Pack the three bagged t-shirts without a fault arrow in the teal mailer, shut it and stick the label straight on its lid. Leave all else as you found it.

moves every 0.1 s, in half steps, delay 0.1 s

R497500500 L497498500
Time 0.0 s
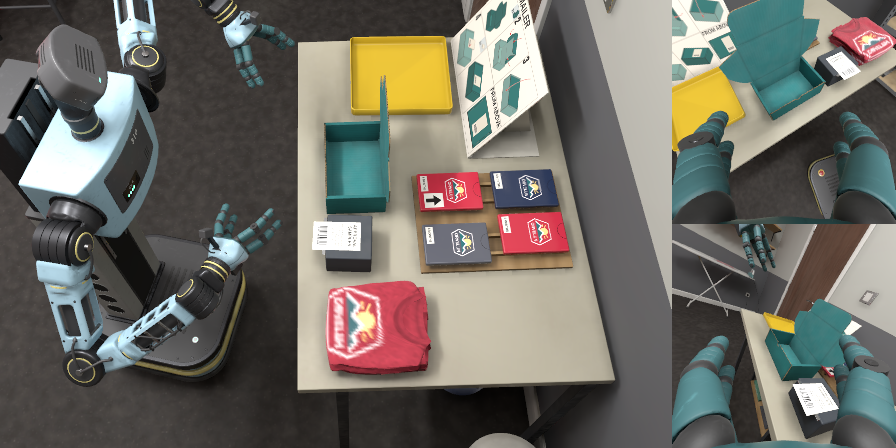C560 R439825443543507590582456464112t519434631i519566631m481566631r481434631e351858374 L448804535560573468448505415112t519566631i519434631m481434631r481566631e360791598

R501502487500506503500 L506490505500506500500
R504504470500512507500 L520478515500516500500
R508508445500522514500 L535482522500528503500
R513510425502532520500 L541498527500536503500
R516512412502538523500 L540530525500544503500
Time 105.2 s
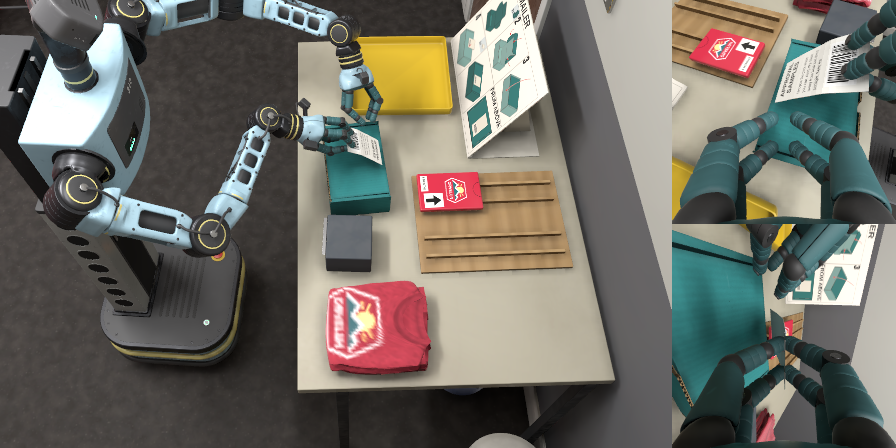C560 R494838504588547508547412505000t519496629i519505630m481505630r481495630e414821429 L504847527523576440407500464011t519514631i519486631m481486631r481513631e420801587

R496508498t500519489i500465473m500466473r500534473
R495520496t500513493i500472481m500472481r500527481
R494532495t500508497i500479488m500479488r500520488
R492538496t500505498i500485492m500486492r500514492 L498498494
R488538496t500502499i500495498m500495498r500505498 L501502474
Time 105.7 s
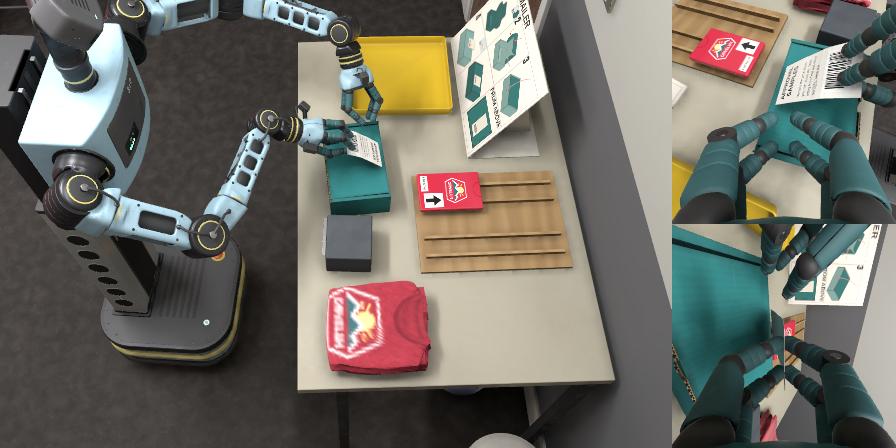C560 R493843504588547508547412504000t519494630i519505631m481505631r481495630e413822429 L504847527523576440407500464011t519514631i519486631m481486631r481513631e420801586

R480536497t500500499i500501500m500501500r500499500e492510496 L504506450
R477536495500500503500t500498500i500503500m500503500r500497500 L507512419
R477536495499500506500t500496500i500505500m500505500r500495500 L508516397
R479534495499500508500t500483501i500517500m500517500r500483500 L506522388
R483526497499500508500t500480501i500515500m500515500r500480500 L502526393e531506436
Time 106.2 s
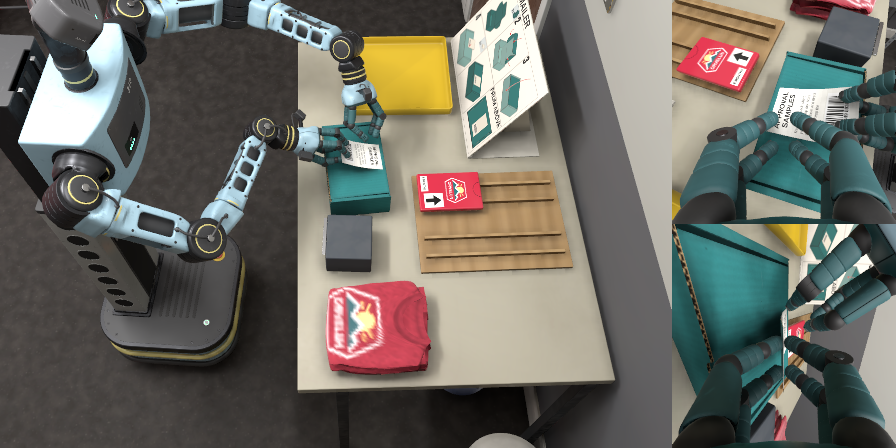C560 R489850503587549508549413505007t519488630i519512631m481512631r481489631e411825428 L506850512523577440406500465011t519514631i519486631m481486631r481513631e425802578

R489516498t500480500m500511500r500481499 L498530425e520508452
Rt500487500r500487499 L498532460
R498498504501498502500t500492500i500508502r500492499 L496532481
Rt500499501i500503502m500496499r500504500 L497528495r500503501
Rt500505500i500500501m500492498r500510499 L494524499r500504501
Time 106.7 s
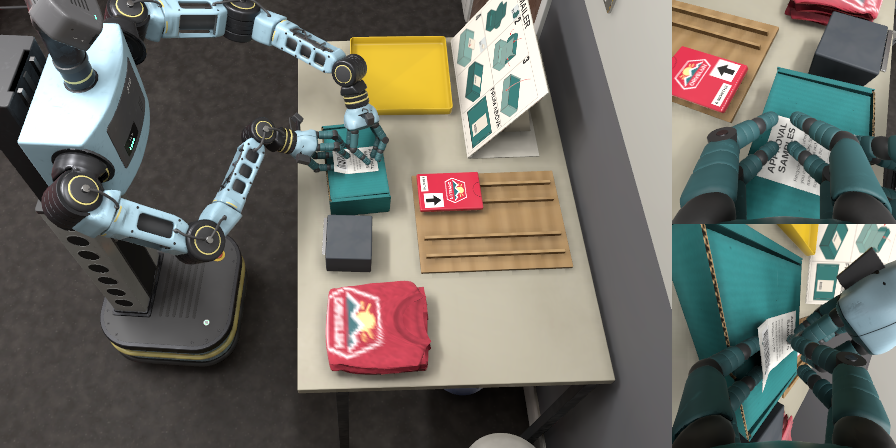C560 R488852503585552509551414505028t519470630i519515629m481522631r481471630e411825428 L507854502523576439406500465011t519514631i519486631m481487630r481511631e427804571

Rr500511499
Rt500505500 Lm500499502r500505501
Ri500500501m500499500r500502500 Lm500499502r500506501
Rt500502500i500499500m500499500r500501500
Rm500499500 Lr500506502
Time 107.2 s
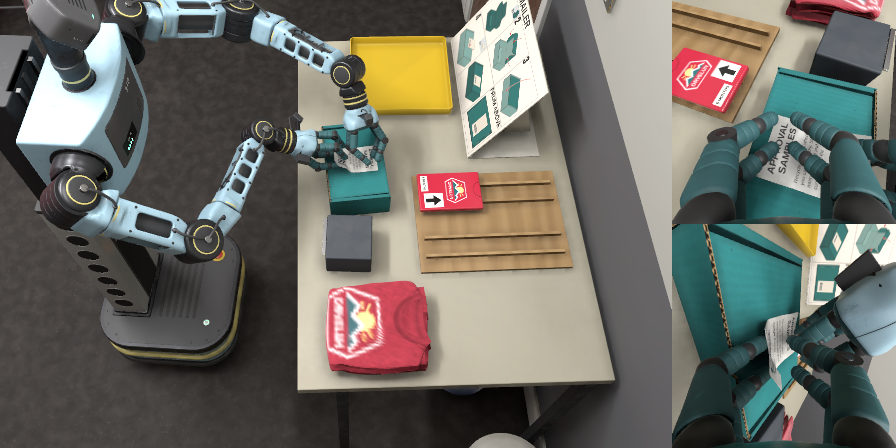C560 R488852503585552509551414505019t519477630i519513629m481515629r481480630e411825428 L507855502524576440407502464011t519514631i519486631m481487630r481512630e427804571

R502500499499502506500i500500501m500499501r500500501 Lm500497503r500506502
R502500499498500514500i500501501m500500501 Lr500507502
R499500498499500526500t500499501m500501501r500499501
R496500498497500537500t500500501 Lm500496503r500507502
R490500497497500541500i500502501
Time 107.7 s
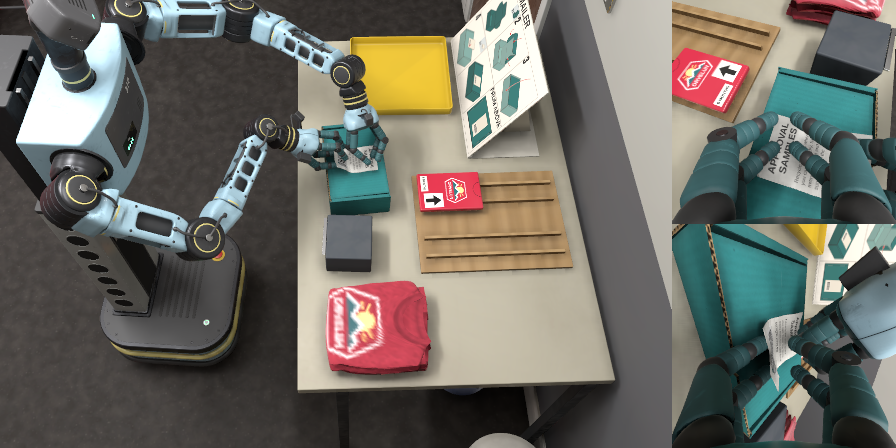C560 R488853503579561508561421506019t519477631i519512629m481515630r481479631e412824430 L507854502524576440407502464011t519514631i519486631m481488630r481513630e427804571

R480498497497500537500r500501500 Lm500495503r500507502
R470494496499500526500 Lm500494504r500506503
R464490498 Lm500492504
R469490498t500499500i500510501m500508501r500498499 Lm500489504
Rr500497499 Lm500488504r500501502
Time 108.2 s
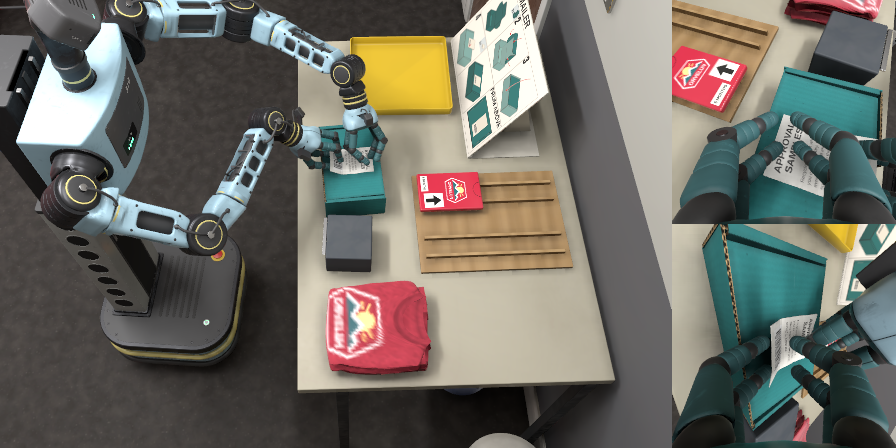C560 R482852503567574507573432507021t519478631i519515630m481517631r481479631e413823430 L506854502523576440407500465011t519514631i519486631m481491630r481518632e427804571

Lm500487504r500500502
R502502499m500503500r500499500 Lm500487504r500500502
Lm500487504
Lm500486504r500500501
Lm500486504r500500501
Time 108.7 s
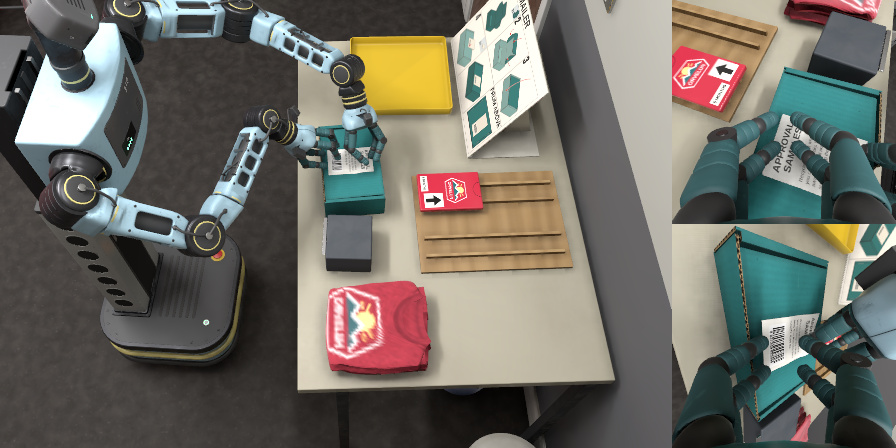C560 R481852502567574507574433507030t519477631i519523631m481523631r481477631e412823430 L506854502523576440407500465011t519514631i519486631m481489631r481516632e427804571

Lm500485503
R504502499 Lr500499500
R506504498 Lm500484503
Lm500484504
R506504498 Lr500499500
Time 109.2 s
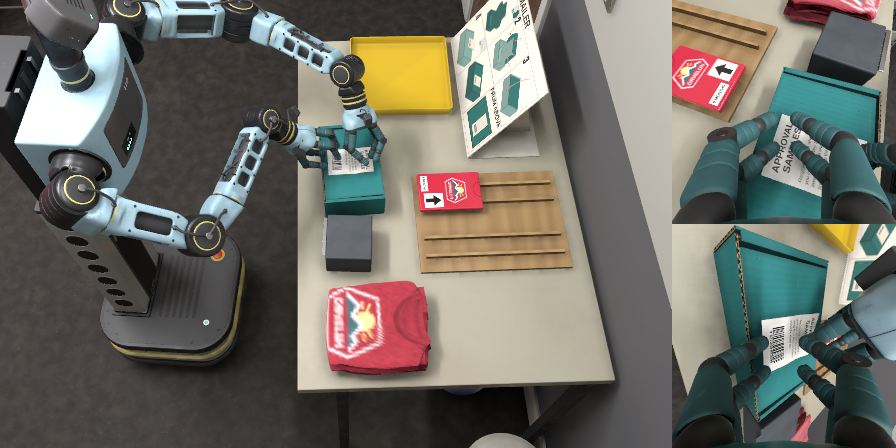C560 R481852502567574507574433507030t519477631i519523631m481523631r481477631e412823430 L506854502523576440406500465011t519514631i519486631m481488630r481515631e427804571

Lm500484504
R504502499 Lm500483504r500498500
hold
Lm500482505r500498501
R502488486 Lr500497501
R500468468501500502500t500498500i500502500m500503500r500498500e507492468 L504522502m500482505
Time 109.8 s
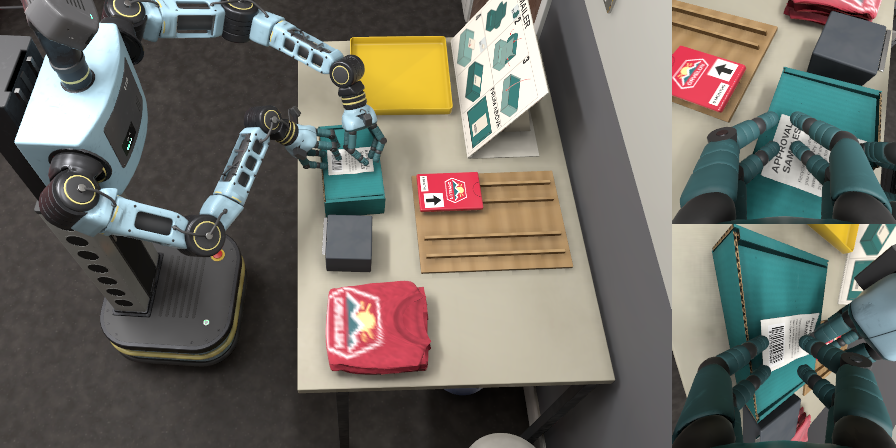C560 R481852502567574507573433507030t519477631i519523631m481523631r481477631e413823430 L506854502523576440407500464011t519514631i519486631m481487630r481515631e427804571

R501456443509504506500t500486500i500514500m500514500r500486500e505494448 L504514502m500482505
R504456426521508512500t500474500i500526500m500526500r500474500e497498433 L504500502m500482505
R510464417531514520500t500466500i500535500m500535500r500465500 L487490499
R511474419538516522500t500470500i500532500m500532500r500468500 L460482496500502500500m500485503r500497499
R509480423541518523500t500481499 L428480495m500491502r500500499
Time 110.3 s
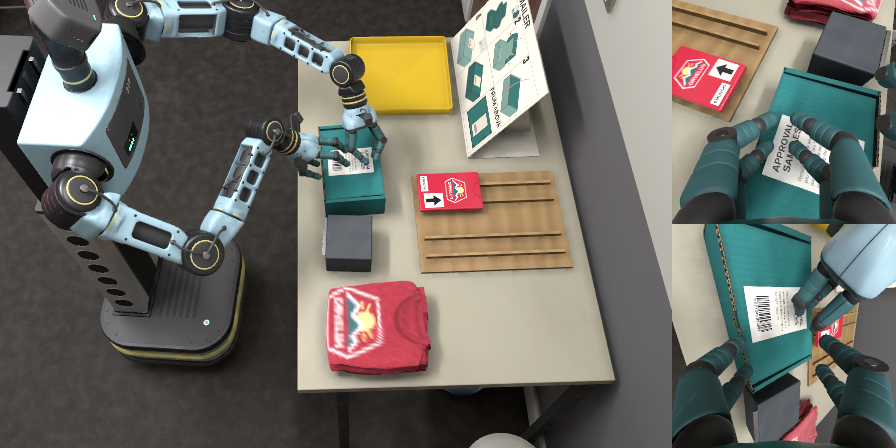C560 R483844488561578514579440493097t519442632i519555632m481555632r481445632e411823418 L505853502523577440407500464011t519514631i519486631m481475634r481513632e426804574

R507484427539518521500i500511499m500511499r500489499 L404482492500504500500m500503499r500501499
R507486427539518521500 L409496493500504500500m500511497
R510488427539518521500 L432512494m500513497
R511490426542518522500 L460524496r500501500
R511490426542518522500 L482526498
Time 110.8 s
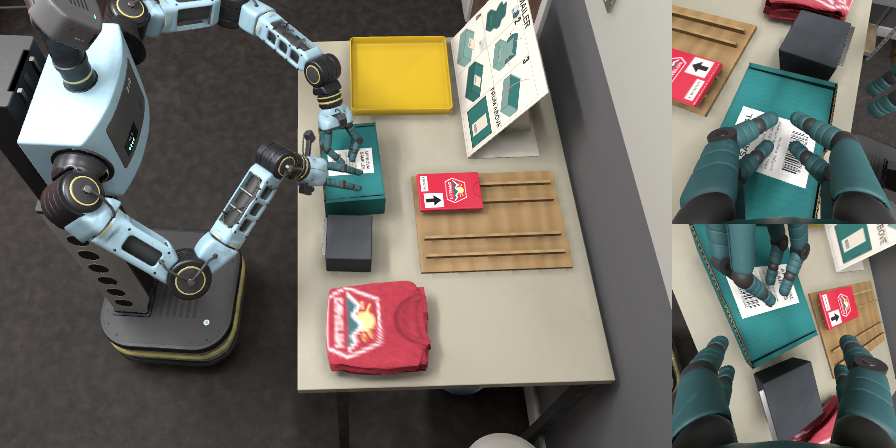C560 R485841474551581530585459467112t519434631i519566631m481566631r481434631e406826407 L490853500522577440406501466011t519514631i519486631m481483632r481514631e420804584

R511488426539518521500 L490520500
R510488427539518521500 Lm500501499
R510488427539516521500 Lm500501499
R510490427539516521500 Lm500502499
R510490434537516521500 Lm500503499
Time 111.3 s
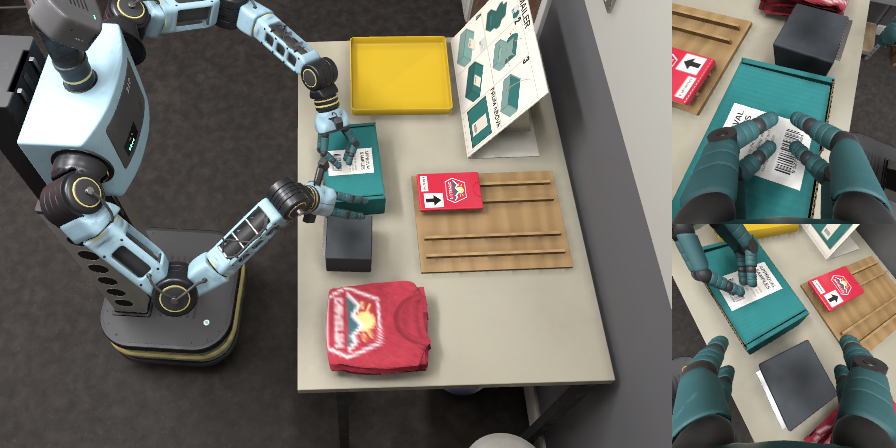C560 R487839459543576548584485448112t519434631i519566631m481566631r481434631e400827401 L489855500522577440406501466011t519514631i519486631m481484631r481514631e420805584

R508492443532514517500 Lm500504500
R505494462523510511500
Lm500504500
R500498493
Lm500504499
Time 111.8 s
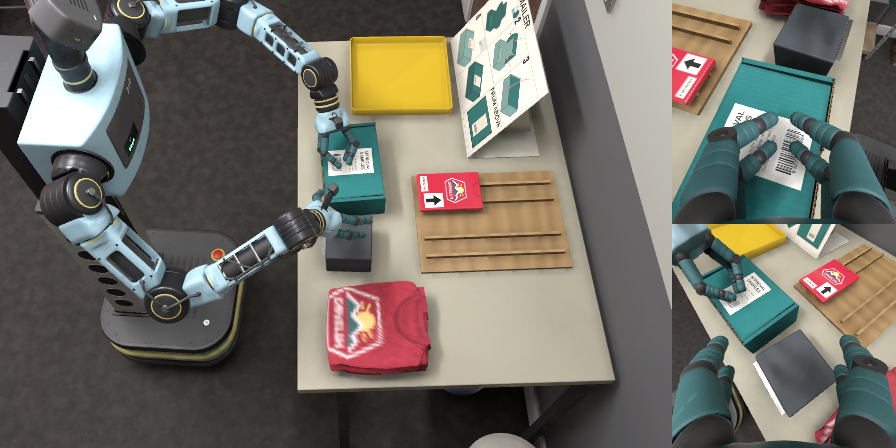C560 R488838451541572557581500442112t519434631i519566631m481566631r481434631e398828398 L489855500522577440406501466011t519514631i519486631m481485631r481514631e420805584

Lm500505499
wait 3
R496498501
R494498502
R494498502
Lm500505499
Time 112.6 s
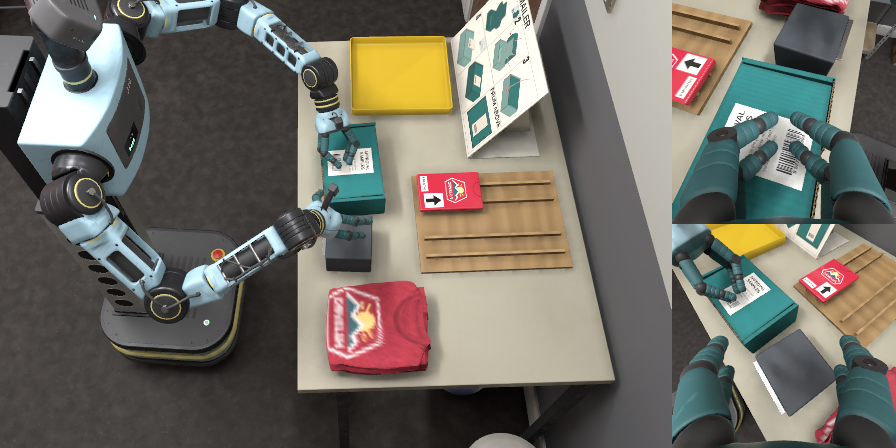C560 R488838451541572556581500442112t519434631i519566631m481566631r481434631e398828398 L489855500522577440406501466011t519514631i519486631m481485631r481514631e420805584

hold
hold
L496480505t500509500i500491500m500496500r500509500
L496456515498498501500t500521500i500479500m500481500r500520500e499478516
L500444552497488500500t500531500i500469500m500465500r500531500e480472541
L499450592496478498500t500536500i500463500m500459500r500537500e459468563
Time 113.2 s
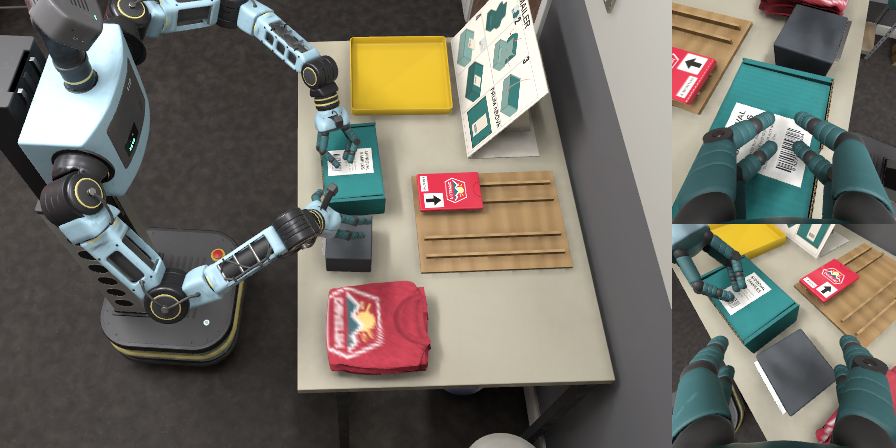C560 R488838451541572556581500442112t519434631i519566631m481566631r481434631e398828398 L489851502522577440406500466036t519527631i519475631m481477631r481525632e419802587

L499460623496472498500t500532500i500465500m500463499r500536499e443470575
Re504494495 L501468636496470498500t500520500i500475499e434470574
L502470638494468499500t500511499m500487499e434468566
L504472640496468498500
L502472638496468498500
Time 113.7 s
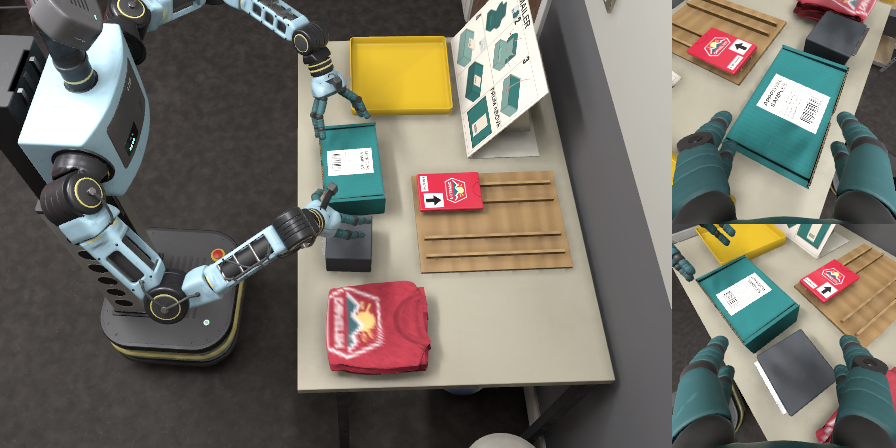C560 R488837452541572556581500442112t519434631i519566631m481566631r481434631e398827397 L490843527536574443415500447112t519565631i519435631m481435631r481565631e405796602

L502472634496470498500
L501474619496472498500
L502478599496476498500
L501486563
hold
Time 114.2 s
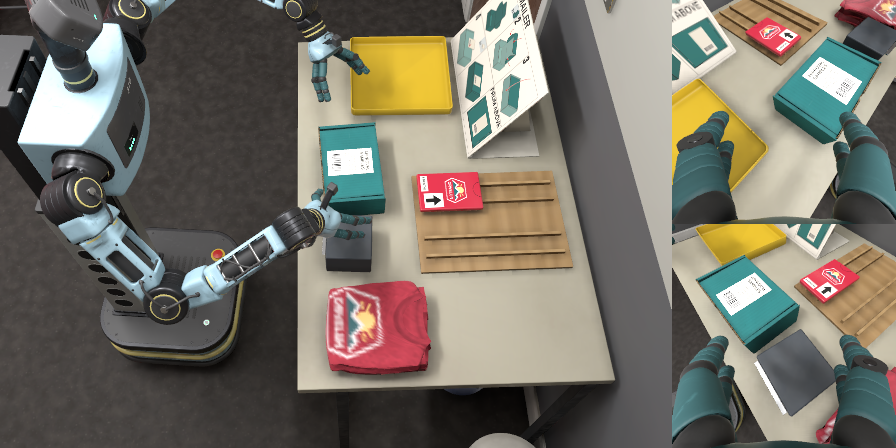C560 R487837452541572556581500442112t519434631i519566631m481566631r481434631e398827397 L491838552548572449427500431112t519566631i519434631m481434631r481566631e393790609

hold
hold
hold
hold
hold
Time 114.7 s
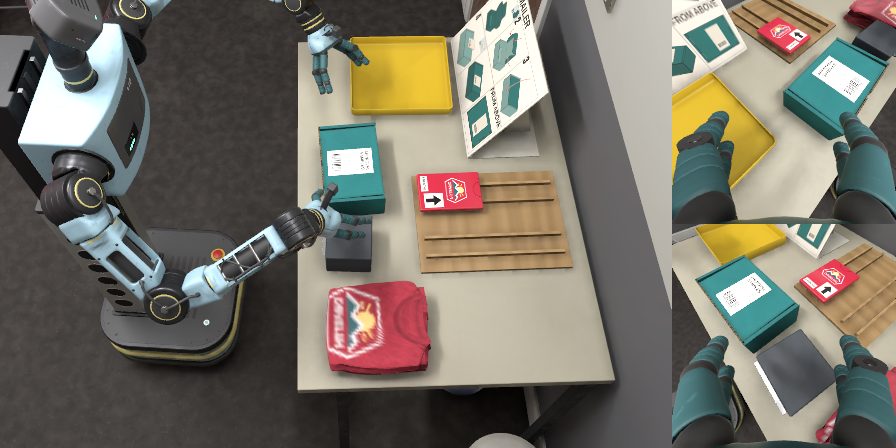C560 R488838452541572556581500442112t519434631i519566631m481566631r481434631e398827397 L491838555549572450428500430112t519566631i519434631m481434631r481566631e393790610

hold
hold
hold
hold
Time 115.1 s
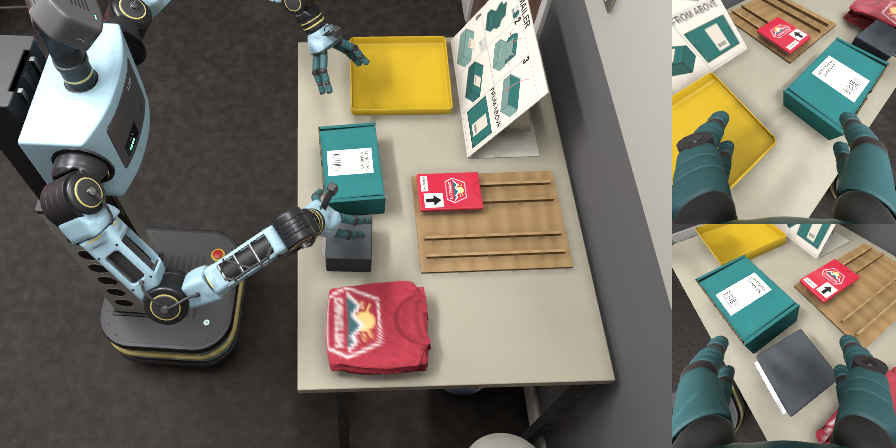C560 R488838452541572556581500442112t519434631i519566631m481566631r481434631e398827397 L491838555549572450428500430112t519566631i519434631m481434631r481566631e393790610

L497498500
done
